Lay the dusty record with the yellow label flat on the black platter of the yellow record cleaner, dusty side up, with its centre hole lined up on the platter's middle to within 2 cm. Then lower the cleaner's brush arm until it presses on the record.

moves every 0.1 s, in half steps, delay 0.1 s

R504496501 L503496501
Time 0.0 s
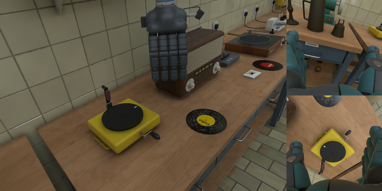C532 R512562397500600500496500400157t500404681i543593684m514593684r486593684l457593684e575442404 L459623213433507573569472566156t500597680i543407683m514407683r486407683l457407683e576582185

R507492502 L502490499
R507478502e494480496 L502478499e492482503
R506462500e491462492 L502462499e491464503
R504448501e493452492 L503448501e492454503
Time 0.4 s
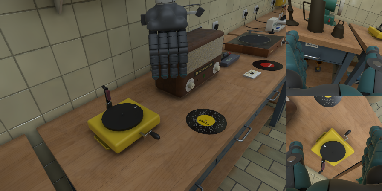C532 R512559397500600500496500400157t500404681i543593684m514593684r486593684l457593684e576441405 L459620213432507573569472566156t500597680i543407683m514407683r486407683l457407683e576580184

R505446503e496454493 L503446501e497456499
R505450503e494456494 L502450499e496458499
R506456500e491456491 L502456499e492460503
R506462500e488458489 L503462501e491462505
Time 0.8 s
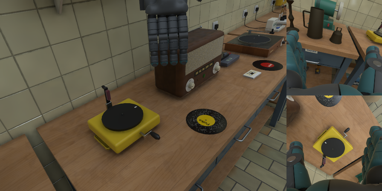C532 R512548397500600500496500400157t500404681i543593684m514593684r486593684l457593684e577430405 L459609213432507573569472567156t500597680i543407683m514407683r486407683l457407683e577569184

R504462501e488456489 L503460501e491460505
R504468501e481456487 L503468501e485460507
R504480501e481468487 L502482499e484472508
Re486486490 Le487490506
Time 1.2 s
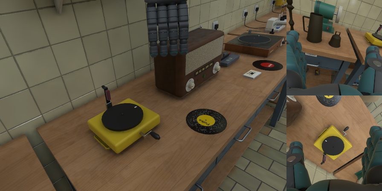C532 R512542397500600500496500400157t500404681i543593684m514593684r486593684l457593684e576423405 L459603213433507573569472566156t500597680i543407683m514407683r486407683l457407683e576563184

hold
L503494501
hold
R507498502498500501500t500502500i500498500m500498500r500498500l500498500
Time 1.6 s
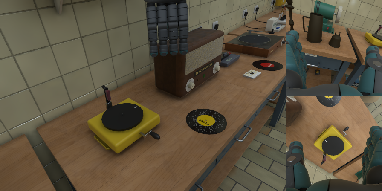C532 R512542397501600500496500400157t500404681i543593684m514593684r486593684l457593684e576422404 L459603213433507573569472566156t500597680i543407683m514407683r486407683l457407683e576562185

R519520500486504503500t500507500i500493500m500493500r500493500l500493500
R531542498473510501500t500511500i500488500m500488500r500488500l500488500
R537556498466512501500t500511500i500489500m500489500r500489500l500489500
R537556498465512501500t500510499i500489500m500489500r500489500l500489500
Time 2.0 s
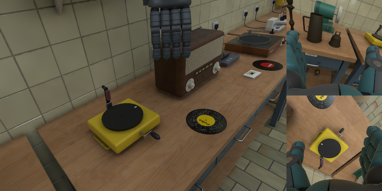C532 R516550396499599483491483402143t500414681i543582684m514582684r486582684l457582684e582433418 L459603213433507573569472566156t500597680i543407683m514407683r486407683l457407683e576562185

R537554496465512503500t500509499i500489500m500489500r500489500l500489500
R536552494466514505500t500509499i500490499m500490499r500490499l500490499
R534552495468516504500t500510499i500490499m500490499r500490499l500490499e556598553
R534552495468516506500t500511500i500489500m500489500r500489500l500489500e550584536
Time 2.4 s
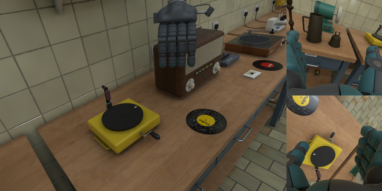C532 R522563394493591458482458411119t500424681i543569683m514569683r486569683l457569683e595457434 L459603213433507573569472566156t500597680i543407683m514407683r486407683l457407683e576562185

R533550497471518508500t500511500i500488500m500488500r500488500l500488500e539558521
R533550497472520509500t500511500i500488500m500488500r500488500l500488500
R534550501474520511500t500511500i500488500m500488500r500488500l500488500
R534550501475522513500t500511500i500488500m500488500r500488500l500488500
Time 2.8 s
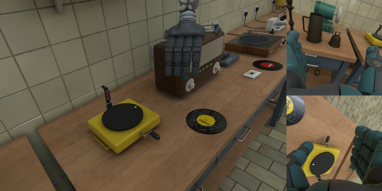C532 R527573394482580443475440424097t500434681i543557683m514557683r486557683l457557683e603468437 L459603213433507573569472566156t500597680i543407683m514407683r486407683l457407683e575562185

R537550503477524514500t500511500i500488500m500488500r500488500l500488500
R535550499478526516500t500511500i500488500m500488500r500488500l500488500
R535546497482528515500t500511500i500488500m500488500r500488500l500488500
R534544495486528515500t500512500i500488500m500488500r500488500l500488500
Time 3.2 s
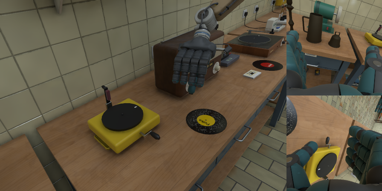C532 R533585394463566435470425441071t500445681i543543684m514543684r486543684l457543684e621488438 L459603213433507573569472566156t500597680i543407683m514407683r486407683l457407683e575562185

R534540495488530515500t500512500i500488500m500488500r500488500l500488500
R534536495491532516500t500512500i500495500m500495500r500495500l500495500
R535530497496534514500t500512500i500495500m500495500r500495500l500495500
R533524497497534511500t500513500i500496500m500496500r500496500l500496500
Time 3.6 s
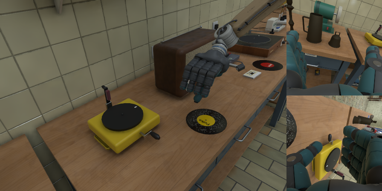C532 R539594394441555440467417456048t500457681i543531684m514531684r486531684l457531684e639502431 L459603213433507573569472566156t500597680i543407683m514407683r486407683l457407683e575561185

R528520501499534509500t500502499i500498500m500498500r500498500l500498500
R525516504503536508500t500508498i500495499m500495499r500495499l500495499
R523512507506536504500t500505500i500499500m500499500r500499500l500499500
R520510510504536501500t500506499i500498500m500498500r500498500l500498500
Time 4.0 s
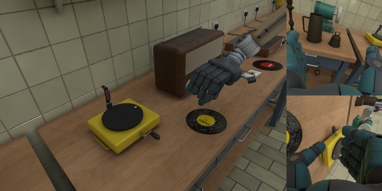C532 R545599395423550462461414466034t500467680i543527683m514527683r486527683l457527683e656509418 L459603213433507573569472566156t500597680i543407683m514407683r486407683l457407683e575561185

R517508513506536498500t500500501i500501500m500501500r500501500l500501500
R516508516506536494500t500501500
R514512516504534488500i500501500m500501500r500501500l500501500
R509516516503532484500
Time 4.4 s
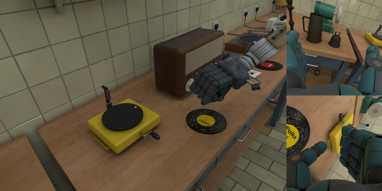C532 R547601399418554482451417473034t500468680i543527683m514527683r486527683l457527683e663511412 L459603213433507573569472566156t500597680i543407683m514407683r486407683l457407683e575561185

R506520517501528478500t500501500
R503524516499526473500
R500528513496522470500
R497530509496518468500
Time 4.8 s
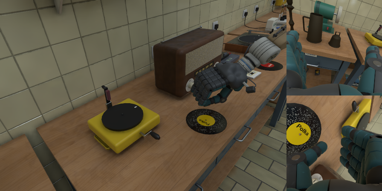C532 R548607402427568499433427485033t500469680i543527683m514527683r486527683l457527683e665514409 L459603213432507573569472567156t500597680i543407683m514407683r486407683l457407683e575561185

R497530509493514466500
R496528508493510466500
R498524507492508465500
R497518503492506465500
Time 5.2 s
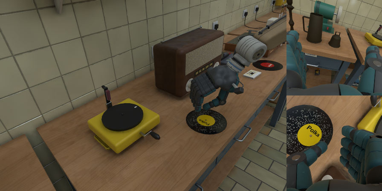C532 R548615404449586502414449496033t500469680i543527683m514527683r486527683l457527683e655522414 L459603213432507573569472567156t500597680i543407683m514407683r486407683l457407683e575562185

R498508501494504477500
hold
hold
hold
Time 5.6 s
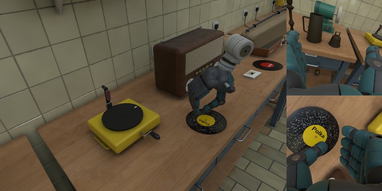C532 R547617404458591500409458499033t500469680i543527683m514527683r486527683l457527683e650524416 L459603213433507573569472566156t500597680i543407683m514407683r486407683l457407683e575562185

R502496499
hold
R502496499
R502494499
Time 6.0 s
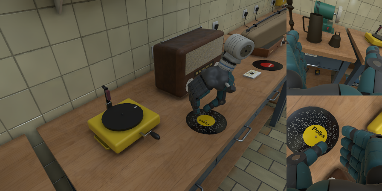C532 R547617404458591500409458499033t500469680i543527683m514527683r486527683l457527683e650523417 L459603213432507573569472567156t500597680i543407683m514407683r486407683l457407683e575561185

hold
hold
hold
R506520492
R509544484498498501500
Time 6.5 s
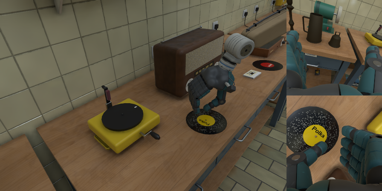C532 R548617404458591500409458499033t500469680i543527683m514527683r486527683l457527683e651525415 L459603213433507573569472566156t500597680i543407683m514407683r486407683l457407683e575561185

R509550482
R508542485
R505532490
R503522495
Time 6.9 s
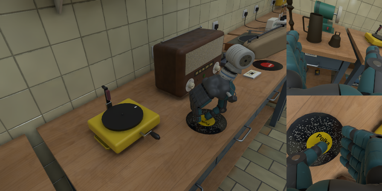C532 R549627401457591499410457498033t500469680i543527683m514527683r486527683l457527683e654537404 L459603213432507573569472567156t500597680i543407683m514407683r486407683l457407683e575562185

R502516499
R504514501
R503514501
Rt500495502
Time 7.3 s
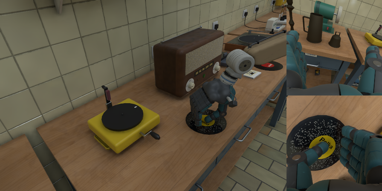C532 R549630401458591499409458498029t500473679i543527683m514527683r486527683l457527683e654539402 L459603213433507573569472566156t500597680i543407683m514407683r486407683l457407683e575561185

Rt500493503
Rt500492503
R500508500t500491504
R506502485t500490504
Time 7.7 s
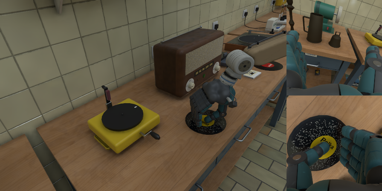C532 R549630400458591499409458498027t500474678i543527683m514527683r486527683l457527683e653539402 L459603213433507573569472566156t500597680i543407683m514407683r486407683l457407683e574561185

R511500465t500489504
R522500438t500488504
R525502418
R528502406t500488503
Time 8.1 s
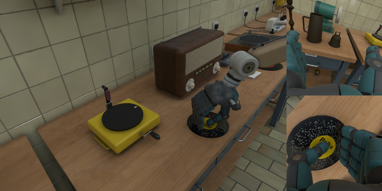C532 R551629391458591499409458498030t500472680i543527683m514527683r486527683l457527683e659545388 L459603213433507573569472566156t500597680i543407683m514407683r486407683l457407683e575562185

R527504409
R520504426t500489502
R515506449
R509506476
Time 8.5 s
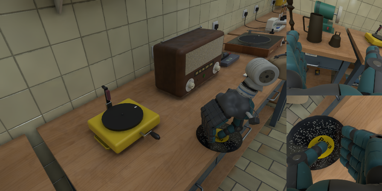C532 R555628375457590500410457498033t500469681i543527683m514527683r486527683l457527683e663551366 L459603213432507573569472567156t500597680i543407683m514407683r486407683l457407683e575562185

R506506494
hold
Rt500492501
R505504503
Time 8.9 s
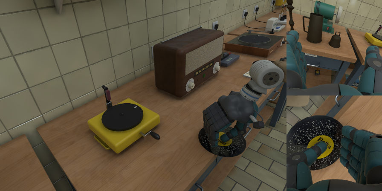C532 R555628372457590500410457498034t500468681i543527683m514527683r486527683l457527683e663552360 L459603213433507573569472566156t500597680i543407683m514407683r486407683l457407683e575562185

R503486501t500493501
R501468502
R500470513502502512500t500501500
R504486526504504524500t500505499
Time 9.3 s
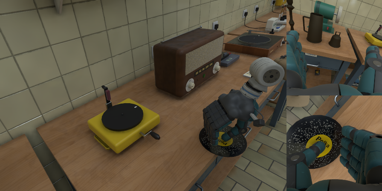C532 R555625372458591500409458498039t500463682i543527683m514527683r486527683l457527683e664551361 L459603213433507573569472566156t500597680i543407683m514407683r486407683l457407683e575562185

R515496539506506532500t500506498
R521494546509508535500t500505499
R525492551513512534500
R527490548517514532500
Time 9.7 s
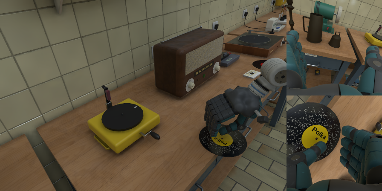C532 R557623379440580505420440500035t500467681i543527683m514527683r486527683l457527683e672542363 L459603213433507573569472566156t500597680i543407683m514407683r486407683l457407683e575562185

R525492542520518529500
R520492534521518527500
R509492516515510527500
R507492508509502527500
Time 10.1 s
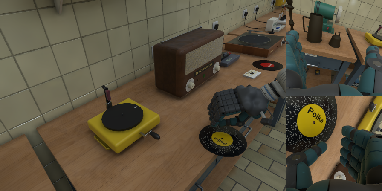C532 R561621388426564522434425500033t500469681i543527683m514527683r486527683l457527683e677536355 L459603213433507573569472566156t500597680i543407683m514407683r486407683l457407683e575561185

R507494502504496526500
R514494491497486524500
R523492482491478524500
R536488482487474523500
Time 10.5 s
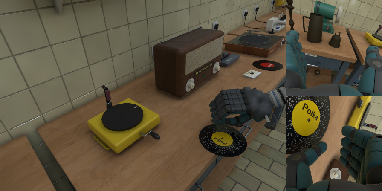C532 R562620388415548521450414495033t500469681i543527683m514527683r486527683l457527683e678535353 L459603213433507573569472566156t500597680i543407683m514407683r486407683l457407683e575562185

R549488484484472522500
R566492482484474522500
R576498481485478520500
R579510478491486516500
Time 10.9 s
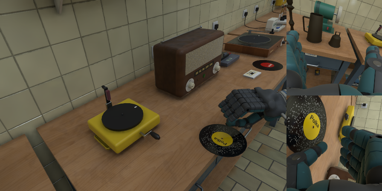C532 R572618383406534499466406496033t500469681i543527683m514527683r486527683l457527683e680531362 L459603213433507573569472566156t500597680i543407683m514407683r486407683l457407683e575561185

R576524468496492512500
R561540456498500507500
R544552454501504504500
R525560462503506501500
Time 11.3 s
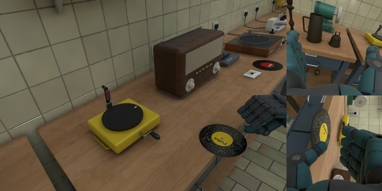C532 R588624375403525493475403499033t500469681i543527683m514527683r486527683l457527683e679535354 L459603213433507573569472566156t500597680i543407683m514407683r486407683l457407683e575561185

R508562479
R486554496
R469540508 L501496504
R460520511
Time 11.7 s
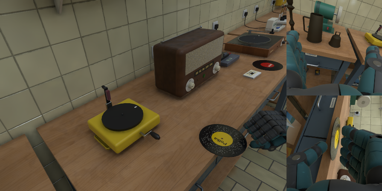C532 R590635370403524495476403498033t500469681i543527683m514527683r486527683l457527683e673542352 L459603213433507573569472566156t500597680i543407683m514407683r486407683l457407683e575561185

R463504508
R480498504
R494498502
hold
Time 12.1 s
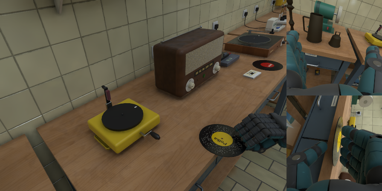C532 R582638371403525495475403498033t500469681i543527683m514527683r486527683l457527683e670546354 L459603213433507573569472566156t500597680i543407683m514407683r486407683l457407683e575561185

hold
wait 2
R501500504
hold
R503500503
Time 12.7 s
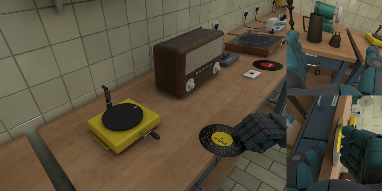C532 R582638372403525495475403498033t500469681i543527683m514527683r486527683l457527683e670546354 L459603213433507573569472566156t500597680i543407683m514407683r486407683l457407683e575561185

hold
hold
R494498506t500502500i500499500m500499500r500499500l500499500
R486500509t500505500i500495500m500495500r500495500l500495500
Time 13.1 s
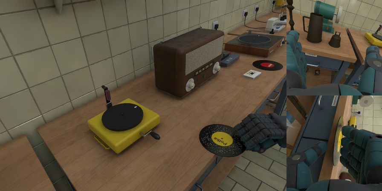C532 R582638372403525495475403498033t500469681i543527683m514527683r486527683l457527683e670546354 L459603213433507573569472566156t500597680i543407683m514407683r486407683l457407683e575561185

R484502509t500505500
R489502510t500505500i500496500m500496500r500496500l500496500
Rt500505500i500496500m500496500r500496500l500496500
Rt500505500i500496500m500496500r500496500l500496500
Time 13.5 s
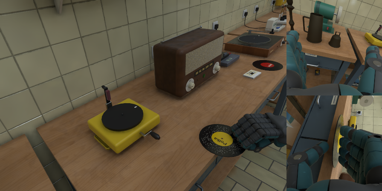C532 R579638373403525495475403498024t500473680i543523683m514523683r486523683l457523683e669547355 L459603213433507573569472566156t500597680i543407683m514407683r486407683l457407683e575561185

Rt500505500i500496500m500496500r500496500l500496500
Rt500505500i500496500m500496500r500496500l500496500
Rt500505500i500496500m500496500r500496500l500496500
Rt500505500i500496500m500496500r500496500l500496500
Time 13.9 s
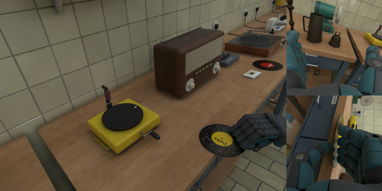C532 R579638373403525495475403498015t500478680i543518683m514518683r486518683l457518683e669547356 L459603213433507573569472566156t500597680i543407683m514407683r486407683l457407683e575561185

Rt500505500i500496500m500496500r500496500l500496500
Rt500505500i500496500m500496500r500496500l500496500
Rt500505500i500495500m500495500r500495500l500499500
Rt500505500i500495500m500495500r500501500l500501500
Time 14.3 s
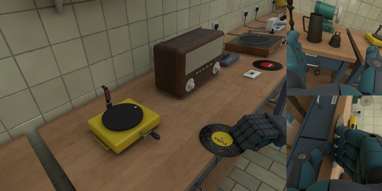C532 R579638373403525495475403498005t500483680i543514683m514514683r486514683l457514683e669547355 L459603213433507573569472566156t500597680i543407683m514407683r486407683l457407683e575561185

Rt500505500i500495500m500495500r500501500
Rt500500499i500495500m500499500
R501494502498500501500t500499500i500494500
R496468501498500507500t500508496i500496498m500496498r500496498l500496498
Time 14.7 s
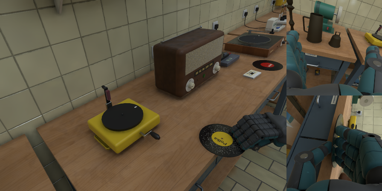C532 R579638373403525495476403498002t500486681i543513684m514513684r486513684l457514684e669547355 L459603213433507573569472566156t500597680i543407683m514407683r486407683l457407683e575561185

R494438502500500513500t500516493i500493497m500493497r500493497l500493497
R492422503499500515500t500522489i500491496m500491496r500491496l500491496
R489420504499500515500t500520491i500491497m500491497r500491497l500491497
R461432511499502509500t500518492
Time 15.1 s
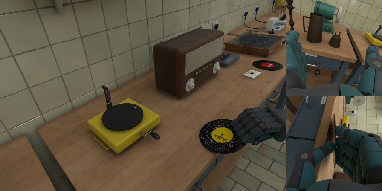C532 R578627373402518495482402499000t500489679i543512683m514512683r486512683l457512683e673542355 L459603213433507573569472566156t500597680i543407683m514407683r486407683l457407683e575561185

R434442518501504502500
R417446521499506498500i500491496m500491496r500491496l500491496
R415446524501508496500
R417446523501508496500
